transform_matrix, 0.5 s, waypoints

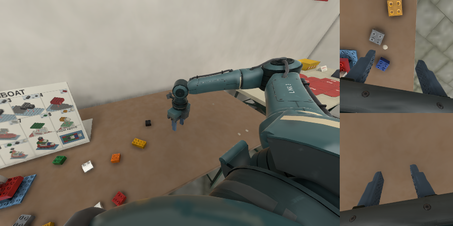R 410 -311 834, 1 0 -100, 21 -98 0, 48. L 344 318 895, 0 -1 -100, -89 45 -1, 72. Base. Head -34 40. Camera 100 -48 1257, 63 -43 -64, -56 -83 0
right matrix: 0.977 0.213 0.006 0.410 0.213 -0.977 0.003 -0.311 0.007 -0.002 -1.000 0.834; gripper: 0.048
left matrix: -0.447 -0.894 0.002 0.344 -0.894 0.447 -0.007 0.318 0.006 -0.005 -1.000 0.895; gripper: 0.072
base: 0.000 0.000 0.000
head: -0.599 0.699

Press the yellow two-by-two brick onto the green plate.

right matrix: 0.977 0.213 0.006 0.410 0.213 -0.977 0.003 -0.311 0.007 -0.001 -1.000 0.834
left matrix: -0.447 -0.895 0.004 0.344 -0.895 0.447 -0.007 0.318 0.005 -0.007 -1.000 0.895
base: -0.017 -0.032 -0.173
